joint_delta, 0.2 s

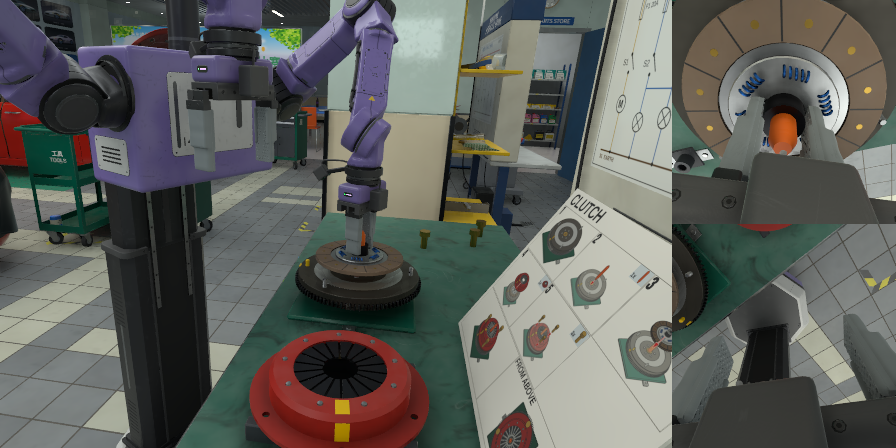R joints 150 48 51 123 -24 -98 88, 387 -176 309, 0 0 -100, 0 -100 0, 94. L joints 135 13 34 116 -40 -48 75, 420 97 115, 0 0 -100, -1 -100 0, 33. Torso joints 762. Base. Camera 823 -564 401, -54 78 -30, 81 58 4

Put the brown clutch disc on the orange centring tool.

R501501500502500500501500 L496493495501493513500467 B500500500
